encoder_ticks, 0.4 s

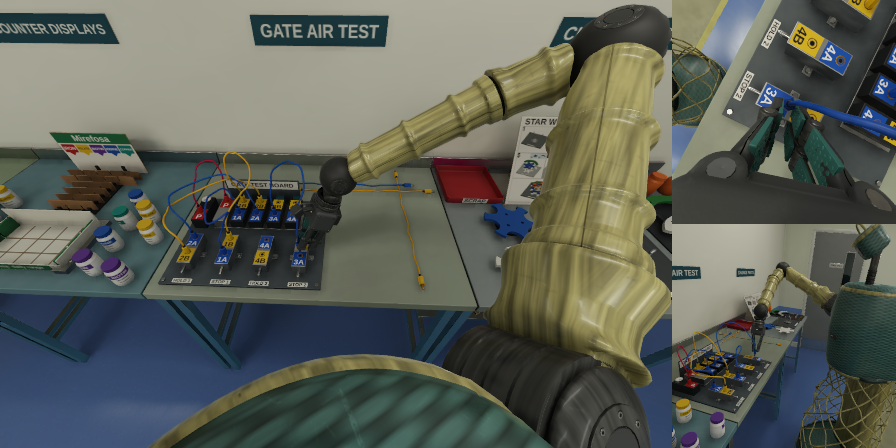R joints 133 56 31 131 -83 -37 -9, 575 -214 95, 14 35 -93, 93 -36 1, 13. Torso joints 682. Base. Head -30 46. Camera 120 -41 671, 60 -35 -72, -50 -87 0
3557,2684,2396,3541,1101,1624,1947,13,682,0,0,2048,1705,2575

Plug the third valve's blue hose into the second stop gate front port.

3541,2680,2390,3543,1087,1643,1950,0,682,0,0,2048,1707,2574
